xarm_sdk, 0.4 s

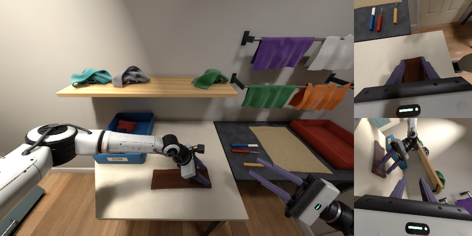R 377 -278 186, 68 74 1, 37 -34 87, 45. L 423 -128 42, 1 -58 -81, -100 -1 0, 56. Base. Head 0 38. Camera 156 0 576, 79 0 -61, 0 -100 0
right.set_servo_cartesian([377.0, -278.0, 185.7, 89.6, -30.0, 137.7])
right.set_gripper_position(299)
left.set_servo_cartesian([423.0, -127.8, 42.3, -179.8, -35.6, -89.3])
left.set_gripper_position(374)
base.move(0.0, 0.0, 0.0)
head.move(-0.1, 37.8)

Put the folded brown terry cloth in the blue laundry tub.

right.set_servo_cartesian([377.2, -278.0, 185.6, 89.7, -30.1, 137.7])
left.set_servo_cartesian([425.5, -129.2, 33.6, -179.9, -36.1, -89.2])
left.set_gripper_position(358)
